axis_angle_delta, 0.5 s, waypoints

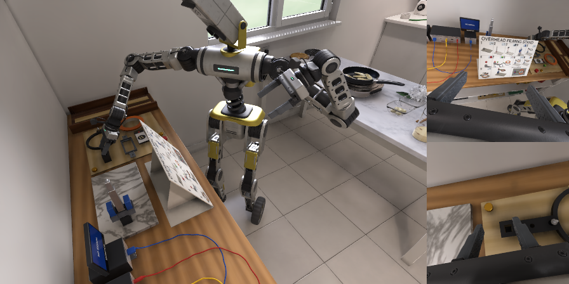R 456 -539 98, 51 -33 -80, -55 -84 0, 54. L 327 237 446, 40 -70 -59, -84 -54 8, 110. Base. Camera 1003 383 849, -68 -36 -64, -42 90 -5

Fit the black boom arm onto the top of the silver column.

right position: -1.8 -0.8 -1.8; rotation: 0.00 0.00 -1.00 2.5
left position: 0.0 0.0 0.0
